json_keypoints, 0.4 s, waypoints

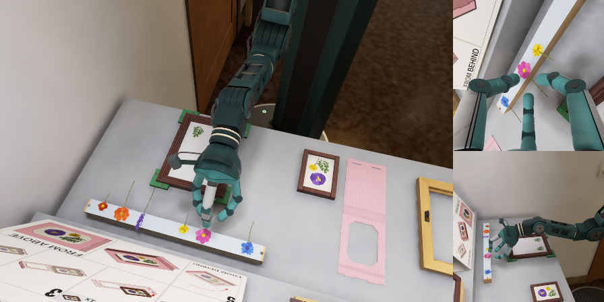R 590 365 59, 48 39 -79, -60 -50 -62, 32, tips 0 -24 153, 21 12 152, -21 12 152. Base. Camera 714 601 714, -31 -45 -84, -82 57 0
{"arm": {"points": [533.2, 317.7, 153.9, 605.9, 377.9, 75.5, 574.6, 351.9, 43.5], "thumb": [0.0, -24.4, 152.7], "index": [20.8, 12.0, 152.3], "middle": [-20.9, 12.0, 152.4]}, "base": [0.0, 0.0, 0.000]}

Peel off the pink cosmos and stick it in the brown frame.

{"arm": {"points": [533.9, 317.9, 149.7, 604.5, 376.1, 69.1, 578.2, 354.3, 42.1], "thumb": [0.0, -18.4, 152.7], "index": [16.8, 10.0, 152.3], "middle": [-16.9, 10.0, 152.4]}, "base": [-0.1, 0.0, -0.001]}
